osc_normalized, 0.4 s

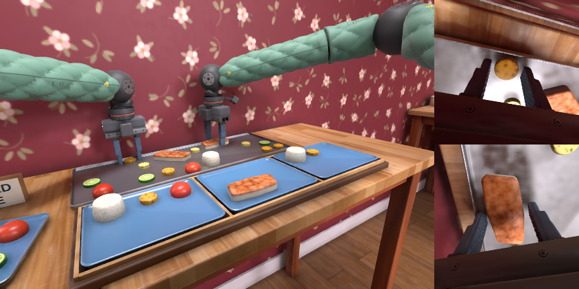R 870 -233 885, 0 0 -100, -98 -20 0, 60. L 888 52 878, 0 0 -100, 0 -100 0, 44. Camera 194 133 1115, 83 -46 -31, -50 -87 -5

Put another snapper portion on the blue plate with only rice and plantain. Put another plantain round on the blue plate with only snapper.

[0.005, -0.004, -0.004, 0.000, 0.000, 0.000, 0.18, 0.000, 0.004, -0.001, 0.000, 0.000, 0.000, 0.46]
